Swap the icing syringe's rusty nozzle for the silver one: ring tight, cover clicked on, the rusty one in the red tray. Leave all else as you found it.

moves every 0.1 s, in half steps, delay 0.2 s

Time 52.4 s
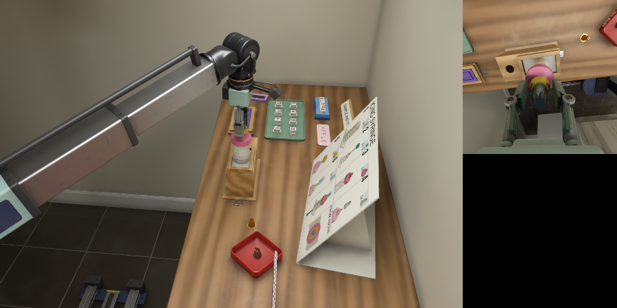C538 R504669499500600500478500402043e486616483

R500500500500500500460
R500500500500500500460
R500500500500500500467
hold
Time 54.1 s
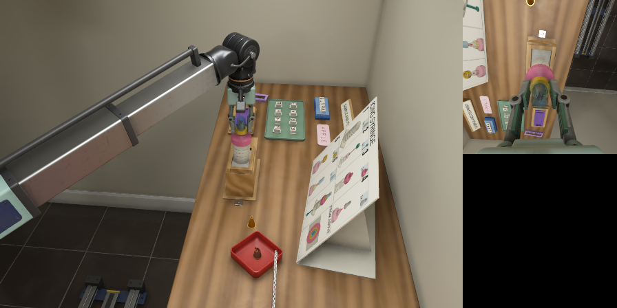C538 R504669500500600500400500508032e486616484

R500500500500652500500
R500500500500652500500
R500500500500654500500
R500500500500654500500
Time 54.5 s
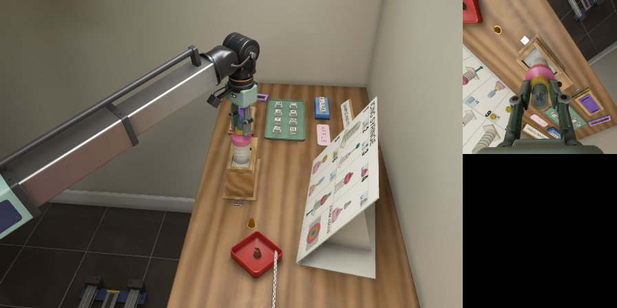C538 R504669500500600500431500572032e486616484

R500500500500652500500
R498500499500652500500
R498500499500652500500
R498500499500652500500
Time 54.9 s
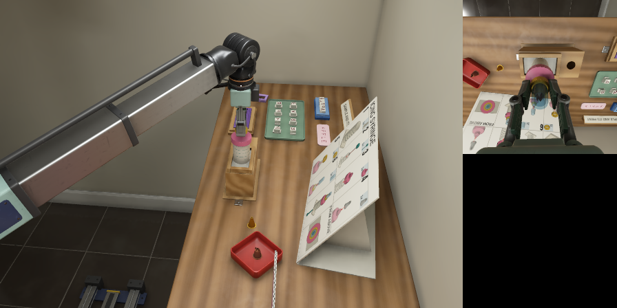C538 R504669500500600500517500598032e486616484

R500500500500644500500
R500500500500630500500
R500500500500600500511
R500500500500562500500
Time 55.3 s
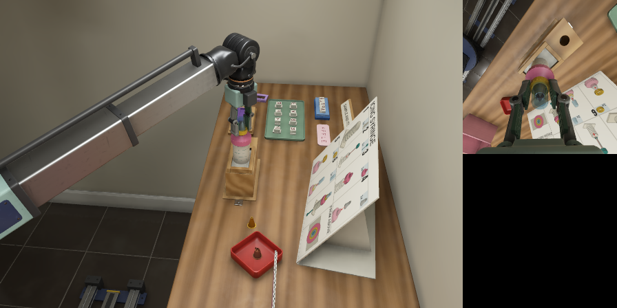C538 R504669500500600500583500555032e486617484

hold
hold
R500500500500488500500
R500500500500460500500
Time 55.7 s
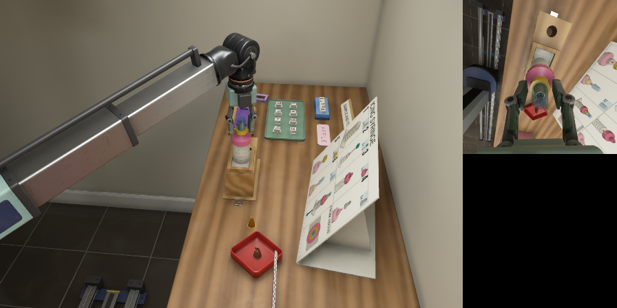C538 R504669500500600500597500523043e486617484

R500500500500424500500
R500500500500392500500
R500500500500370500500
R500500500500360500500
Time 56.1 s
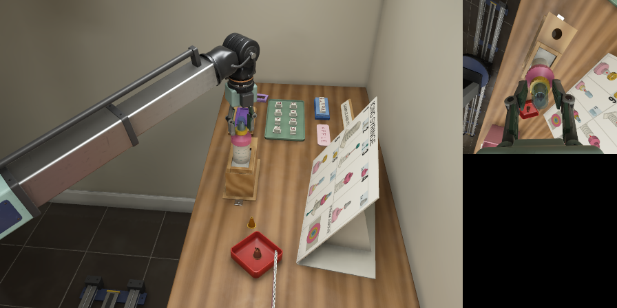C538 R504669500500600500589500545043e486617484

R500500500500356500500
R500500500500354500500
R500500500500352500500
R500500500500352500500
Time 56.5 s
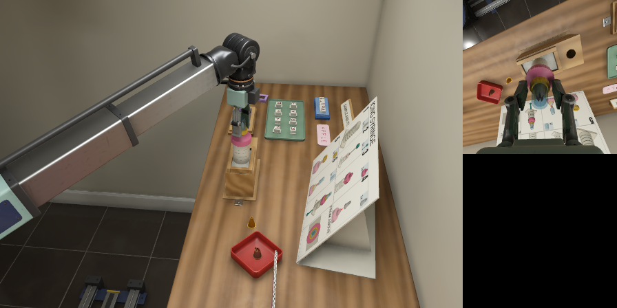C538 R504669500500600500534500594043e486617484

R500500500500352500500
R500500500500354500500
R500500500500354500500
R500500500500354500500
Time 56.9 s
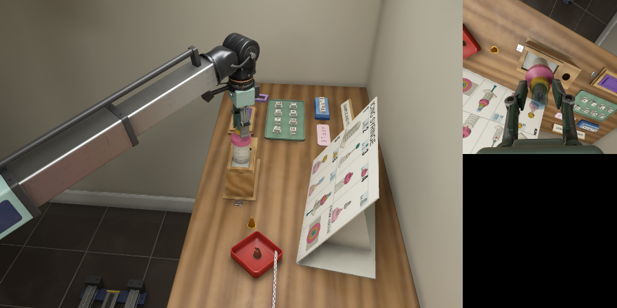C538 R504669500500600500465500594043e486617484

R500500500500352500500
R500500500500352500500
R500500500500352500500
R500500500500354500500
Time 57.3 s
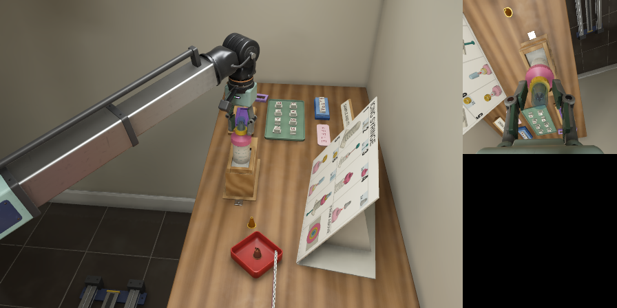C538 R504669500500600500405500531043e486617484

R500500500500362500500
R500500500500380500500
R500500500500410500500
R500500500500446500500
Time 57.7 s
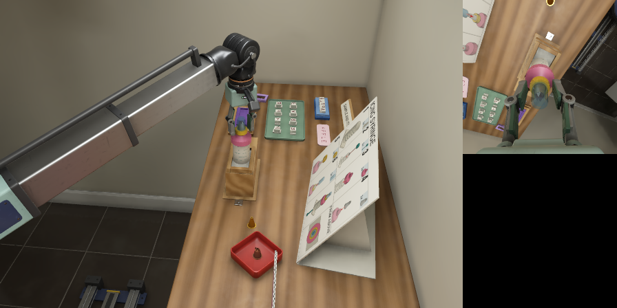C538 R504669500500600500411500455043e486617484

hold
hold
R500500500500498500460
R500500500500500500460
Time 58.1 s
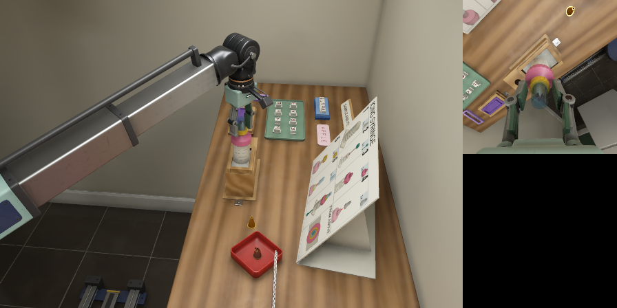C538 R504669500500600500429500430043e486617484

R500500500500500500460
hold
R500500500500500500467
hold
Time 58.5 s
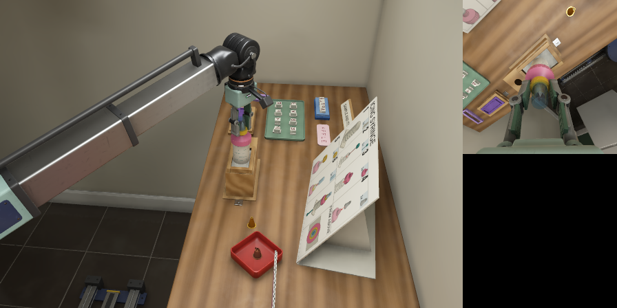C538 R504669500500600500429500429032e486617484

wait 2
R500500500500534500500
R500500500500570500500
R500500500500610500500
R500500500500632500500
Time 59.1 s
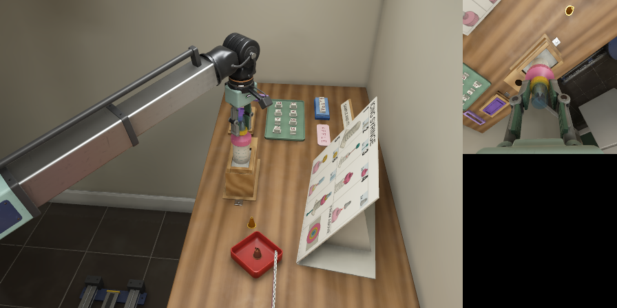C538 R504669500500600500427500431032e486617484

R500500500500644500500
R500502500500650500500
R500502500500652500500
R500502500500652500500
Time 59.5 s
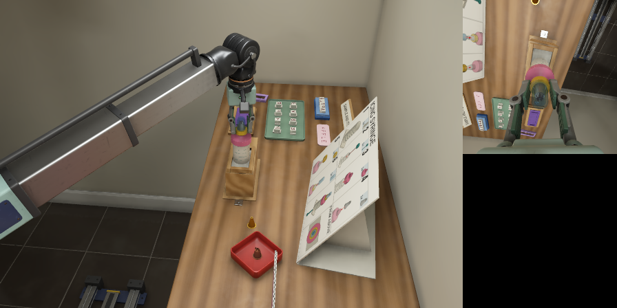C538 R504669500500600500400500499032e486617484

R500502500500652500500
R500502500500652500500
R500502500500652500500
R500502500500652500500
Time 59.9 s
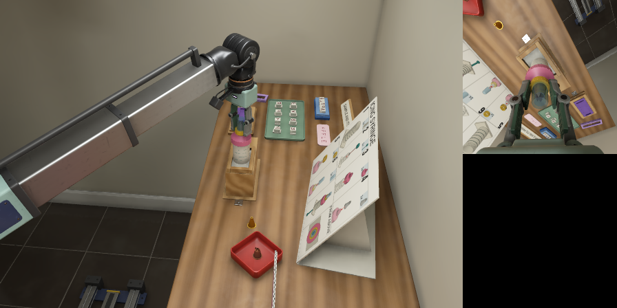C538 R504669500500600500432500573032e486617484

R500502500500652500500
R500502500500654500500
R500502500500654500500
R500502500500654500500
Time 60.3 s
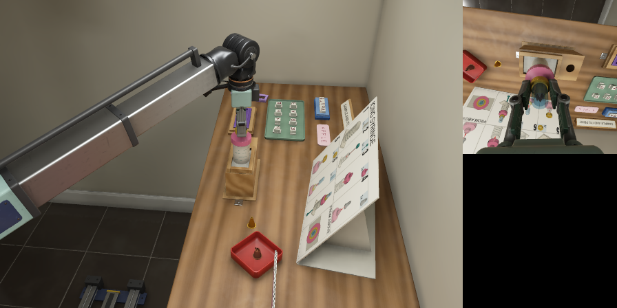C538 R504669500500600500508500600032e486617484

R500502500500652500500
R500502500500652500500
R500502500500652500500
R500502500500650500500
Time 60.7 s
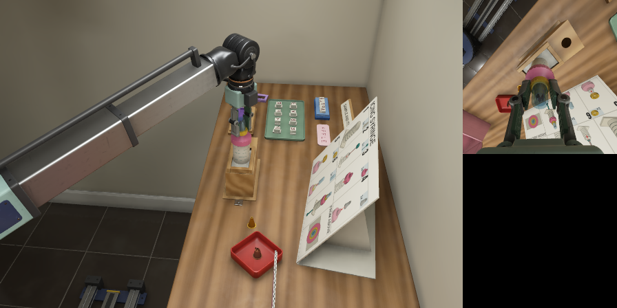C538 R504669499500600500572500569032e486617484

R500500500500640500500
R500500500500624500500
R498500499500586500500
hold
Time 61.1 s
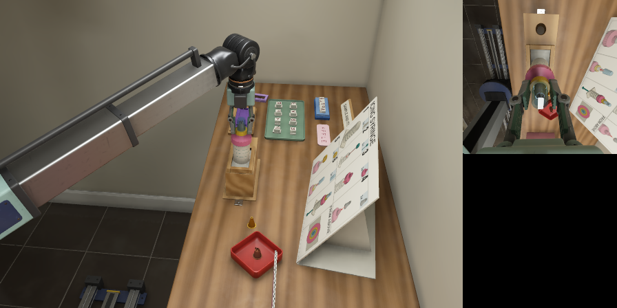C538 R504669500500600500599500486032e486617484

hold
hold
hold
hold
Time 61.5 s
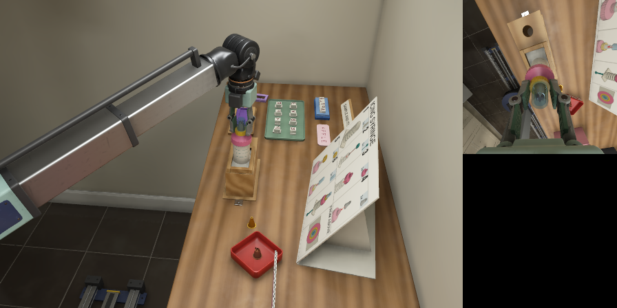C538 R504669499500600500592500461033e485617484

R500500500500506500517
hold
hold
hold
R500494500
